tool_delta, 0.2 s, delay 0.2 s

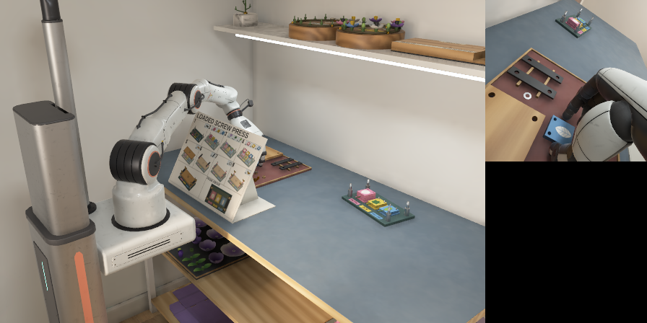R 45 772 1872, 9 99 4, 59 -2 -81, 27, tips 21 33 177, 22 101 178, 9 61 105, -14 57 94, -30 55 85. Base. Camera 799, 0 38 92, 100 1 0

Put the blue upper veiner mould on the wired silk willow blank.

R500500501500500500481t500507500i500493500m500500500r500500500l500500500 B500500500
